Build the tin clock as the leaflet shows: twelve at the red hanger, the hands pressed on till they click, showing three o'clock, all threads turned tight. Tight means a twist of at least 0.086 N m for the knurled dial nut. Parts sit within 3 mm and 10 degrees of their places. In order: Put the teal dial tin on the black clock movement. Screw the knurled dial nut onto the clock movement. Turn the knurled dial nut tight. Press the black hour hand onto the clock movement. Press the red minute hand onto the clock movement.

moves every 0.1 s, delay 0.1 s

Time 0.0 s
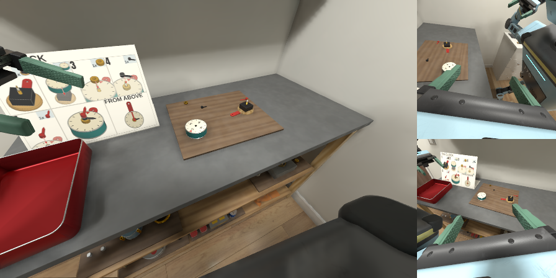C545 R565511279442544568566477571110e642545265 L447527295591541510510501401110e377561242

hold
B501499504
B504496515
B507491531
B511487545
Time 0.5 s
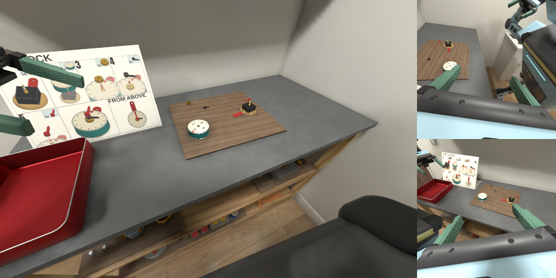C545 R565511279442544568566477571110e642545264 L447527295591541510510501401110e377561244

B514484556
B516482565
B517481570
B517481572
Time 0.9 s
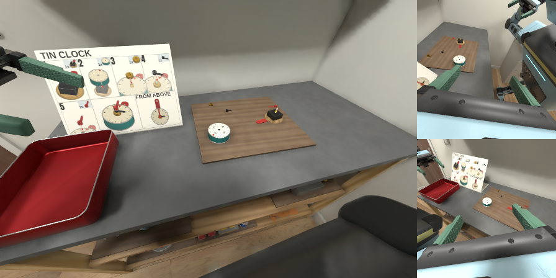C545 R565511279442544568566477571110e643545260 L447527295591541510510501401110e377561245

B517481570
B516483564
B514485555
B510488543
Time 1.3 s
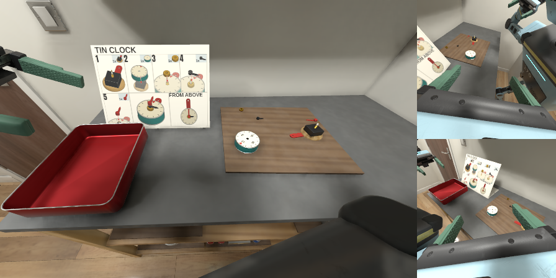C545 R565511279442544568566477571110e642545261 L447527295591541510510501401110e377561244

B507492530
B503496515
hold
hold
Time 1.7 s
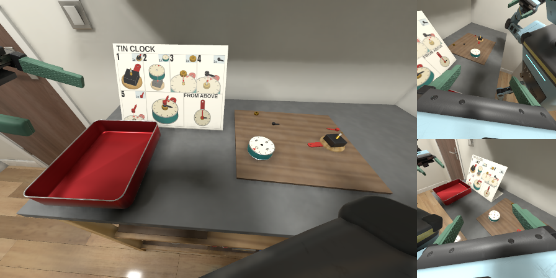C545 R565511279442544568566477571110e642545265 L447527295591541510510501401110e377561242

hold
hold
hold
hold
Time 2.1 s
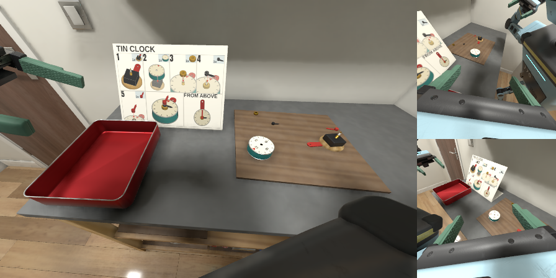C545 R565511279442544568566477571110e642545265 L447527295591541510510501401110e377561242

hold
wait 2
Re498498504
hold
Re496498509
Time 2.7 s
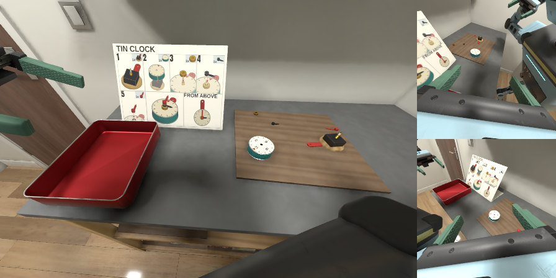C545 R565511279442544568566477571110e641544266 L447527295591541510510501401110e377561242

hold
R499499502500500501500e496498507
R497493509500503505500e499500504
R495485519501506510500e500499500
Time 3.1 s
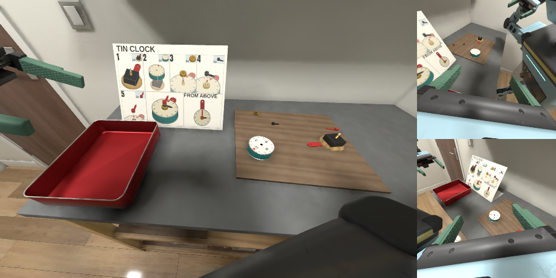C545 R564510279442543569567478571110e640544269 L447527295591541510510501401110e377561242

R493477530501509515500e502498498
R491471539501511520500e503496495
R491466547503512524500
R492464553506513525500
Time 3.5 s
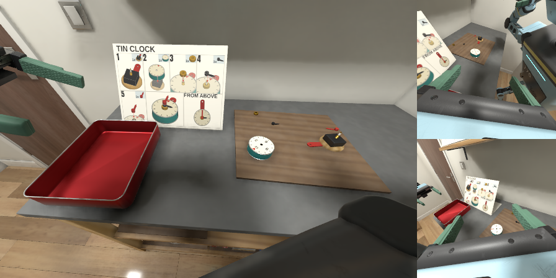C545 R561500293443528577580495560110e641543268 L447527295591541510510501401110e377561242

R493464556509512525500
R493467555512510523500
R492475550514505518500
R490482545515502513500
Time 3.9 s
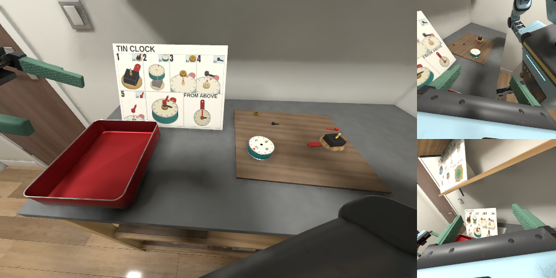C545 R558486317452499587586517548110e643537262 L447527295591541510510501401110e377561242

R485492540514498509500
R478506532513493502500
R474518528511490498500
R472532522508488493500
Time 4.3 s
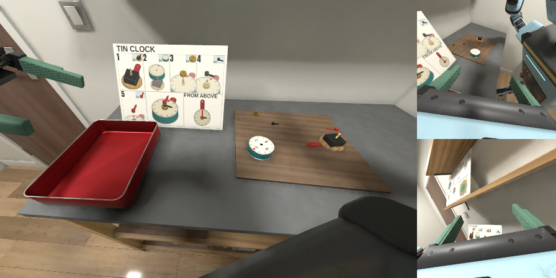C545 R551485333447478582581514556110e643531259 L447527295591541510510501401110e377561242

R471547515504485488500
R474556508500484485500e501504502
R479560503497485484500e500491496
R485562499495487483500
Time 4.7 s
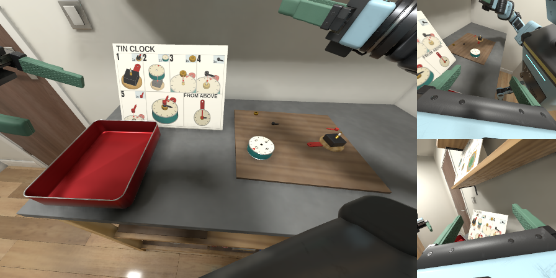C545 R539506338427486567568498573110e642532261 L447527295591541510510501401110e377561242

R490565497492488482500
R496566494490489482500
R502567492489490481500
R508567490488491481500
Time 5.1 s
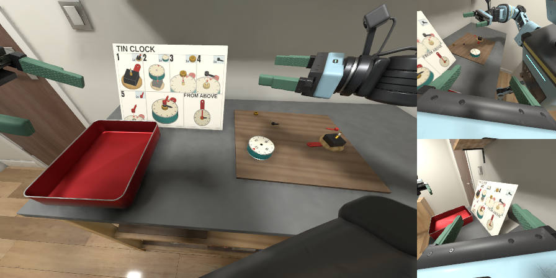C545 R536534337417514553553492585110e641519258 L447527295591541510510501401110e377561242

R512566487488492480500
R516563486488493481500
R520559485487495481500e473462509
R520550486489496483500e473468512
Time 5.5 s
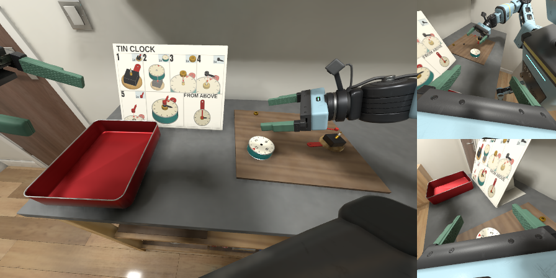C545 R542562331420546538541495591110e633502259 L447527295591541510510501401110e377561242

R516539489491497487500e478478512
R513528492494498490500
R509519495496499493500
R505511497497499496500
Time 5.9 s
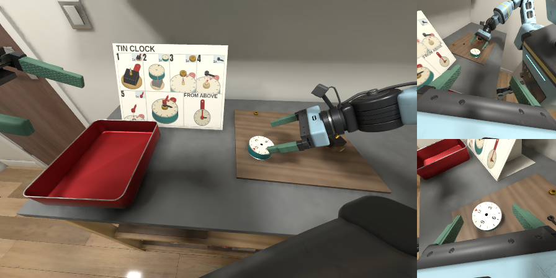C545 R548577326428563529537499593110e624492263 L447527295591541510510501401110e377561242

hold
hold
hold
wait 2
R496507500
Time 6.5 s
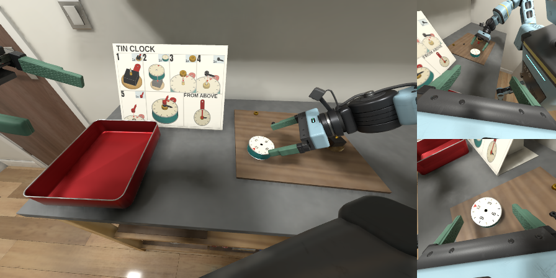C545 R549579326429566527536500593110e622491265 L447527295591541510510501401110e377561242

R493513501500501500500
R490517502
R489518503
R489516503500500499500
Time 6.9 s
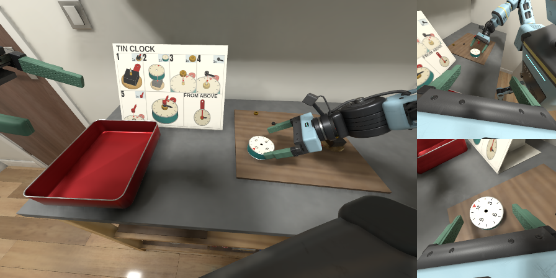C545 R546584326430566527537500593110e623495269 L447527295591541510510501401110e377561242

R491513503
R493509503
R496506502
R498503501
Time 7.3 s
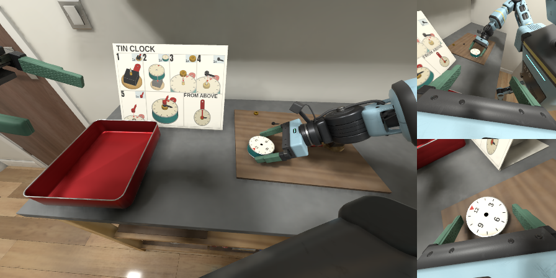C545 R542590327430566527537500593110e623501275 L447527295591541510510501401110e377561242

hold
hold
hold
R500500500499500500469
hold
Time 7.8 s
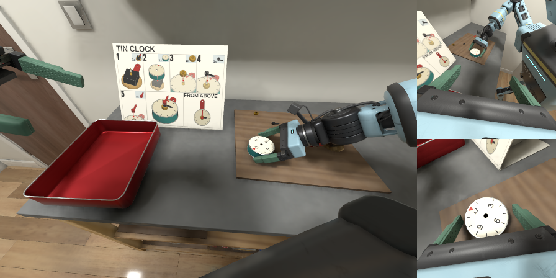C545 R542591328430566527537500593110e623502276 L447527295591541510510501401110e377561242

hold
hold
hold
hold
R500500500500500500495
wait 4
R502490500500501500500
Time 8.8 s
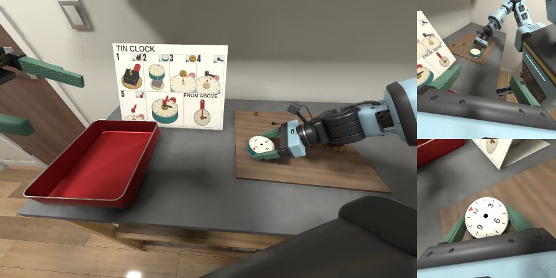C545 R542591328430566527537501593083e623501276 L447527295591541510510501401110e377561242

R504479500
R511470501500503500500
R520466503500505500500
R529470504500507500500e495474468
